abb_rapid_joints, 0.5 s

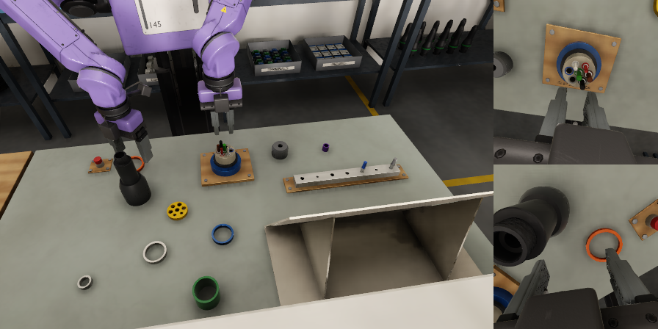R joints 134 24 30 113 -43 -54 102, 456 -166 91, 0 0 -100, -58 -82 0, 74. L joints 139 2 32 103 -17 -53 54, 468 66 131, 0 0 -100, -10 -99 0, 24. Torso joints 735. Base. Camera 1044 -5 601, -67 15 -72, 23 97 -2
T_ROB_R: MoveAbsJ [133.7,24.4,29.9,112.6,-42.7,-54.0,102.4], vmax, fine, tool0;
T_ROB_R: g_MoveTo 74.0;
T_ROB_L: MoveAbsJ [139.4,2.3,31.6,103.1,-16.8,-53.2,54.5], vmax, fine, tool0;
T_ROB_L: g_MoveTo 24.2;
Set_torso [735.3];
Set_base [0.0,0.0,0.0];

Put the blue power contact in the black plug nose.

T_ROB_R: MoveAbsJ [133.8,24.4,29.8,112.7,-42.7,-54.0,102.4], vmax, fine, tool0;
T_ROB_L: MoveAbsJ [141.7,17.2,23.8,100.1,-18.4,-62.4,43.4], vmax, fine, tool0;
Set_base [0.1,0.0,0.0];
